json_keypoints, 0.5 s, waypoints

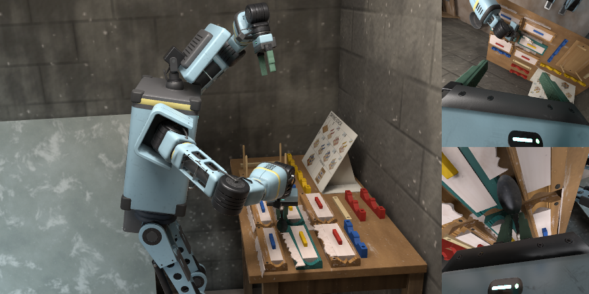R 408 -207 61, 3 29 -96, -99 13 0, 15. L 383 -82 589, 14 -25 -96, -13 96 -26, 110. Base. Camera 159 -1777 877, 2 95 -32, 100 -4 -5
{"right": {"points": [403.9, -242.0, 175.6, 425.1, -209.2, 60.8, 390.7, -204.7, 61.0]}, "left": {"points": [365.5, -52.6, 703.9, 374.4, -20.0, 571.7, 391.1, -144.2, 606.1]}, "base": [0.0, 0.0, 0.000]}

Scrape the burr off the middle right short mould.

{"right": {"points": [426.9, -220.2, 197.3, 440.5, -186.4, 82.6, 420.7, -183.8, 82.7]}, "left": {"points": [366.5, -51.9, 703.4, 375.5, -19.3, 571.2, 392.2, -143.5, 605.6]}}
